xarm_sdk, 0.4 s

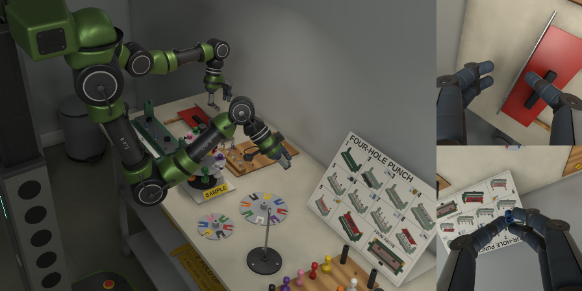R 569 -394 1077, 64 -1 -77, 25 95 19, 2, tips 0 -10 145, 12 12 147, -12 5 146. L 750 186 928, 35 -2 -94, -91 -27 -33, 42, tips 0 30 145, 12 -29 147, -12 -29 146. Base. Camera -342 -1295 2038, 48 66 -58, 82 -58 2
right.set_servo_cartesian([569.5, -394.0, 1077.2, 166.0, 37.7, 156.7])
right.set_gripper_position(11)
right.move_thumb(0.0, -10.5, 144.9)
right.move_index(11.5, 11.7, 146.5)
right.move_middle(-11.5, 4.8, 145.5)
left.set_servo_cartesian([750.1, 185.5, 927.8, -160.7, -6.1, -75.7])
left.set_gripper_position(285)
left.move_thumb(0.0, 30.4, 145.5)
left.move_index(11.5, -28.9, 146.6)
left.move_middle(-11.5, -29.2, 146.2)
base.move(0.0, 0.0, 0.0)

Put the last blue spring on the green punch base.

right.set_servo_cartesian([567.9, -415.4, 1069.8, 164.6, 37.4, 155.9])
right.set_gripper_position(0)
right.move_thumb(0.0, -8.7, 144.2)
right.move_index(11.5, 6.9, 144.7)
right.move_middle(-11.5, 4.7, 145.6)
left.set_servo_cartesian([749.2, 166.5, 932.0, -160.4, -5.0, -75.8])
left.set_gripper_position(286)
left.move_thumb(0.0, 29.7, 145.4)
left.move_index(11.5, -28.5, 146.6)
left.move_middle(-11.5, -28.8, 146.1)
base.move(-6.0, -82.7, -6.2)
